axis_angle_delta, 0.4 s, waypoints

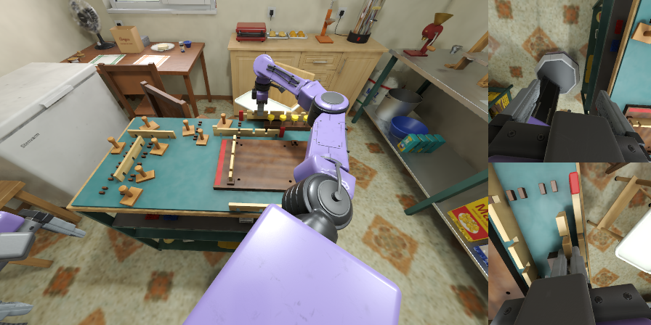R 461 -665 81, 0 0 -100, 58 -81 0, 9. L 370 109 251, 0 0 -100, 48 -88 0, 94. Base. Head -52 52. Camera 97 -61 563, 38 -49 -78, -79 -61 0

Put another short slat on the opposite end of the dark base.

right position: -3.7 1.5 8.4; rotation: -0.02 0.02 -1.00 12.6; gripper: 0.0
left position: 0.0 0.1 0.0; rotation: -0.84 -0.54 -0.03 0.1
base: 0.0 0.0 0.0
